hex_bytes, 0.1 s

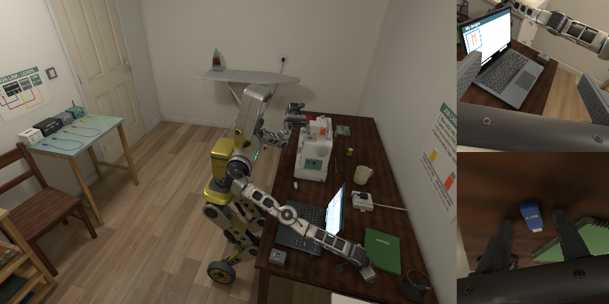R 568 1069 605, 49 87 11, -22 0 98, 46. L 371 719 1239, -5 24 -97, -99 -11 2, 110. Base. Camera 1090, -1 57 82, 100 3 0

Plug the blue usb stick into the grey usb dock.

80780880B800800800949800800800800800800000800800800
